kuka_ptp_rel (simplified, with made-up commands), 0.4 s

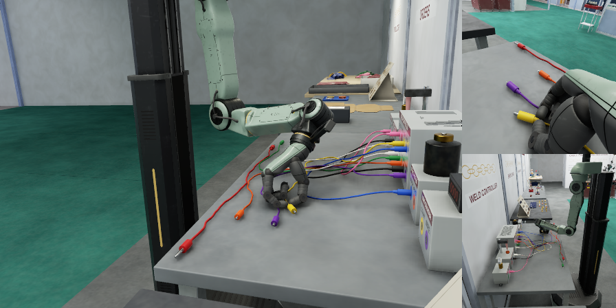R joints 33 0 100 -44 -99 127, 334 -364 -2, 20 -41 -89, -93 -37 -3, 0, tips 22 44 128, 25 65 131, 8 53 89, -13 48 80. Torso joints 687. Base. Camera 410 -1217 364, -23 94 -25, 97 23 -5

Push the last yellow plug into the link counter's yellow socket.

PTP_REL {A1 0.14, A2 0.25, A3 2.47, A4 -0.17, A5 -1.03, A6 -2.83}
GRIP(0.4)
SET_thumb({thumb_x 0.0, thumb_y 2.2, thumb_z -0.6})
SET_index({index_x 0.1, index_y -2.3, index_z -0.4})
SET_middle({middle_x 0.0, middle_y -0.2, middle_z -5.0})
SET_ring({ring_x 0.0, ring_y 0.1, ring_z -4.5})
